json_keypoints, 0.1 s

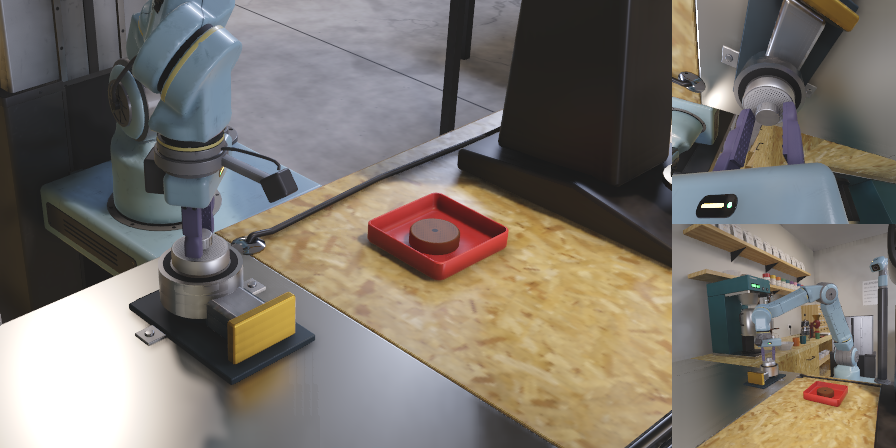R 487 -274 1016, 0 0 -100, 59 -81 0, 34. Camera 1244 -851 1597, -60 62 -51, 70 71 3
{"arm": {"points": [487.5, -273.6, 1135.9, 471.2, -252.0, 1015.9, 503.4, -295.8, 1015.9]}}

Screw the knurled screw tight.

{"arm": {"points": [491.9, -267.5, 1135.9, 467.3, -256.3, 1015.9, 516.5, -279.4, 1015.9]}}
